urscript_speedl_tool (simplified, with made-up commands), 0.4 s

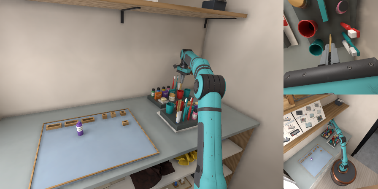R 357 414 1188, -1 100 0, -49 0 87, 3. Camera 557, 2 42 91, 100 -5 0

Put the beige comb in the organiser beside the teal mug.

speedl(in_tool([0.001, -0.001, 0.021, 0.00, 0.00, 0.00]), a=5)
rq_move(254)
